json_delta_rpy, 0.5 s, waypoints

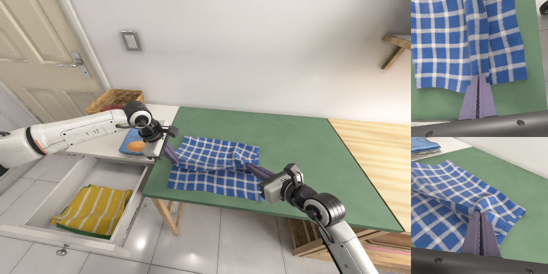R 480 -177 845, 78 37 -51, 44 -90 2, 2. L 520 127 844, 14 -23 -96, -98 13 -17, 2. Base. Head 0 45. Camera 151 0 1341, 71 0 -71, 0 -100 0

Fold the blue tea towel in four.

{"right": {"position": {"x": -30.5, "y": 3.7, "z": -35.9}, "rotation": {"roll": -0.6, "pitch": -2.5, "yaw": -0.1}, "grip": 0.00}, "left": {"position": {"x": -27.3, "y": 3.2, "z": -35.3}, "rotation": {"roll": 0.8, "pitch": 4.6, "yaw": 0.1}, "grip": 0.00}, "base": {"forward": -0.7, "left": 0.0, "turn_left": 0.0}, "head": {"pan": 0.0, "tilt": -0.1}}
